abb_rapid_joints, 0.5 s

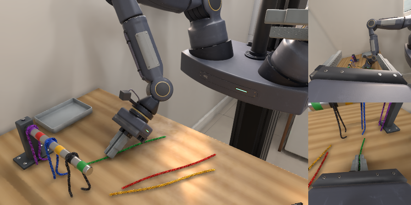R joints 4 73 14 104 26 -60 140, 582 -93 815, 81 -5 -59, -6 -100 0, 4. L joints 33 12 1 113 63 87 21, 404 202 1186, 29 -95 -7, -87 -23 -44, 110. Torso joints 569. Camera 882 381 1313, -60 -61 -52, -71 70 0
T_ROB_R: MoveAbsJ [3.5,72.8,14.1,104.1,26.0,-59.5,140.0], vmax, fine, tool0;
T_ROB_R: g_MoveTo 4.0;
T_ROB_L: MoveAbsJ [32.7,12.1,1.1,113.0,63.5,86.8,20.7], vmax, fine, tool0;
T_ROB_L: g_MoveTo 110.0;
Set_torso [568.9];

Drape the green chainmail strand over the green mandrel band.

T_ROB_R: MoveAbsJ [2.9,66.2,15.4,107.7,28.2,-56.2,137.1], vmax, fine, tool0;
T_ROB_R: g_MoveTo 0.0;
T_ROB_L: MoveAbsJ [32.7,12.1,1.1,113.1,63.4,86.9,20.6], vmax, fine, tool0;
